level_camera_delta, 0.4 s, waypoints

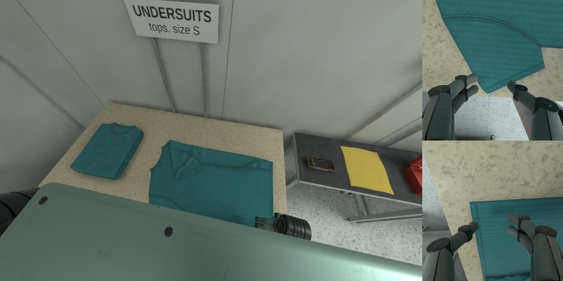R 246 752 42, 0 99 11, -98 -2 20, 49, tips 0 -34 146, 12 33 147, -12 33 147. L -236 752 35, -1 99 11, 98 3 -20, 50, tips 0 34 146, 12 -33 147, -12 -33 147. Base. Head 12 57. Camera 818, 0 84 54, 100 0 0

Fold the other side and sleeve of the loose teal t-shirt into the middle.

R505546490500500500501t500500500i500500500m500500500 L498545500500500500501t500500500i500500500m500500500 B500500500
